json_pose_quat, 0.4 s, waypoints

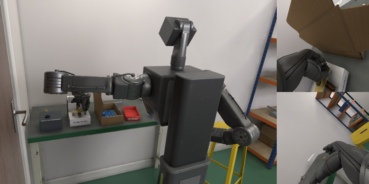R 289 -261 89, 96 28 6, 28 -96 4, 81, tips 13 -10 103, 18 89 104, 3 90 105, -11 90 102, -24 88 86. L 479 336 97, -1 1 -100, -82 57 2, 16, tips 12 -26 104, 20 -54 105, 4 -54 104, -8 -34 50, -18 -33 45. Base. Camera -693 540 653, 85 -41 -34, -40 -91 8
{"right": {"position": [0.289, -0.261, 0.089], "rotation": [0.088, -0.678, -0.111, -0.721], "gripper": 0.081, "thumb": [0.013, -0.010, 0.103], "index": [0.018, 0.089, 0.104], "middle": [0.003, 0.090, 0.105], "ring": [-0.011, 0.090, 0.102], "little": [-0.024, 0.088, 0.086]}, "left": {"position": [0.479, 0.336, 0.097], "rotation": [0.003, 0.461, -0.887, -0.008], "gripper": 0.016, "thumb": [0.012, -0.026, 0.104], "index": [0.020, -0.054, 0.105], "middle": [0.004, -0.054, 0.104], "ring": [-0.008, -0.034, 0.050], "little": [-0.018, -0.033, 0.045]}, "base": [0.000, 0.000, 0.000]}

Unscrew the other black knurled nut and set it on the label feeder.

{"right": {"position": [0.289, -0.261, 0.090], "rotation": [0.087, -0.678, -0.111, -0.722]}, "left": {"position": [0.480, 0.335, 0.098], "rotation": [0.001, 0.638, -0.770, 0.000], "gripper": 0.001, "thumb": [0.016, -0.045, 0.097], "index": [0.018, -0.042, 0.101], "middle": [0.005, -0.045, 0.100], "ring": [-0.008, -0.035, 0.048], "little": [-0.018, -0.034, 0.044]}}
